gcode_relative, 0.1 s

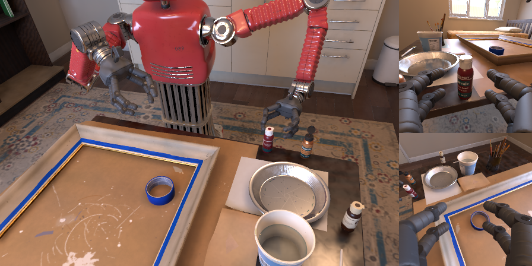R 637 148 276, 31 72 -62, 92 -39 0, 55, tips 18 -36 147, 18 36 147, -18 35 147, -18 -35 147. L 410 501 67, 94 -31 -13, -31 -95 0, 64, tips 19 40 146, 18 -40 146, -18 -40 146, -18 40 146. Camera 1212 536 714, -71 -28 -64, -31 95 -7

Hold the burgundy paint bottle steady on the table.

T1 G91 G1 X0.0 Y0.0 Z0.0 A0.0 B0.0 C0.0 S55.5
T2 G91 G1 X7.3 Y-2.1 Z-7.5 A-0.6 B-1.8 C0.0 S55.5
T2 M100 (thumb) 0.0 -2.0 0.0
T2 M100 (index) 0.0 1.8 0.0
T2 M100 (middle) 0.0 1.8 0.0
T2 M100 (ring) 0.0 -1.8 0.0
